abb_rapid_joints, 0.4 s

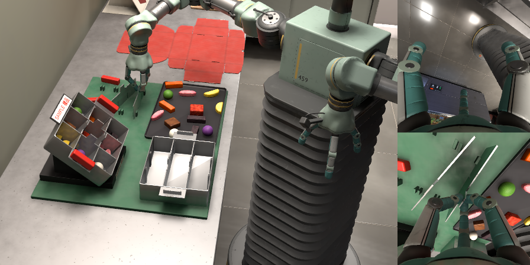R joints 68 100 -81 104 -117 92 33, 288 -593 85, 0 0 -100, -55 83 0, 0, tips 0 -9 146, 5 4 145, -5 4 146. L joints 116 48 -90 112 -112 127 -69, 418 233 311, 0 0 -100, 0 -100 0, 142, tips 0 82 147, 71 -41 147, -71 -41 147. Torso joints 403. Base. Camera 1588 746 1259, -63 -51 -59, -65 76 4
T_ROB_R: MoveAbsJ [68.4,99.8,-80.9,103.7,-116.7,92.1,33.1], vmax, fine, tool0;
T_ROB_R: g_MoveTo 0.0;
T_ROB_R: Set_thumb [0.0,-9.2,145.9];
T_ROB_R: Set_index [5.4,3.9,145.0];
T_ROB_R: Set_middle [-4.9,3.7,145.6];
T_ROB_L: MoveAbsJ [115.5,48.4,-89.5,111.9,-111.7,126.8,-68.9], vmax, fine, tool0;
T_ROB_L: g_MoveTo 142.1;
T_ROB_L: Set_thumb [0.0,82.0,146.6];
T_ROB_L: Set_index [71.1,-41.1,146.5];
T_ROB_L: Set_middle [-71.1,-41.0,146.5];
Set_torso [402.5];
Set_base [0.0,0.0,0.0];

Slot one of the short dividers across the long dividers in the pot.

T_ROB_R: MoveAbsJ [71.7,99.7,-74.4,105.6,-120.9,105.0,26.9], vmax, fine, tool0;
T_ROB_R: g_MoveTo 22.6;
T_ROB_R: Set_thumb [0.0,13.2,131.6];
T_ROB_R: Set_index [-20.1,-11.4,123.1];
T_ROB_R: Set_middle [20.6,-11.3,122.8];
T_ROB_L: MoveAbsJ [115.6,48.4,-89.6,111.9,-111.7,126.8,-69.0], vmax, fine, tool0;
Set_base [0.1,0.1,0.0];
